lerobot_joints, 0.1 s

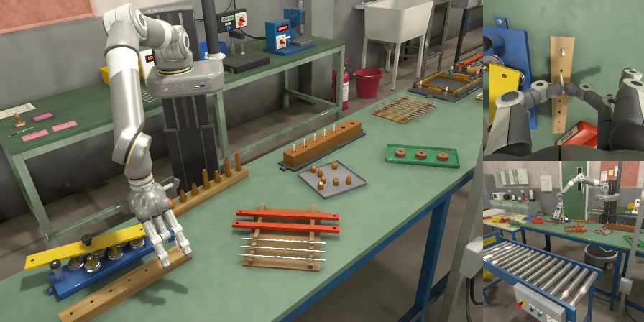R joints 13 64 16 68 -32 55 -45, 756 -40 105, 5 3 -100, 81 58 6, 0, tips 0 -14 157, 30 108 170, 0 9 160, -30 98 175. Torso joints 933. Base. Camera 1590 191 801, -87 2 -50, 7 99 -9
{"j1.pos": 13.2, "j2.pos": 64.0, "j3.pos": 16.2, "j4.pos": 68.4, "j5.pos": -31.6, "j6.pos": 55.0, "j7.pos": -45.0, "grip.pos": 0, "thumb_x.pos": 0.0, "thumb_y.pos": -13.7, "thumb_z.pos": 157.2, "index_x.pos": 30.3, "index_y.pos": 108.2, "index_z.pos": 170.2, "middle_x.pos": 0.0, "middle_y.pos": 9.4, "middle_z.pos": 159.6, "ring_x.pos": -30.3, "ring_y.pos": 98.3, "ring_z.pos": 174.9, "t1.pos": 932.6, "forward.pos": 0.0, "left.pos": 0.0, "turn_left.pos": 0.0}

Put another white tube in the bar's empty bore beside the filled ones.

{"j1.pos": 13.2, "j2.pos": 62.8, "j3.pos": 16.3, "j4.pos": 68.9, "j5.pos": -31.6, "j6.pos": 55.9, "j7.pos": -45.2, "grip.pos": 0, "thumb_x.pos": 0.0, "thumb_y.pos": -8.9, "thumb_z.pos": 155.0, "index_x.pos": 30.3, "index_y.pos": 108.8, "index_z.pos": 169.9, "middle_x.pos": 0.0, "middle_y.pos": 1.8, "middle_z.pos": 154.9, "ring_x.pos": -30.3, "ring_y.pos": 95.5, "ring_z.pos": 175.8, "t1.pos": 932.6, "forward.pos": 0.0, "left.pos": 0.0, "turn_left.pos": 0.0}
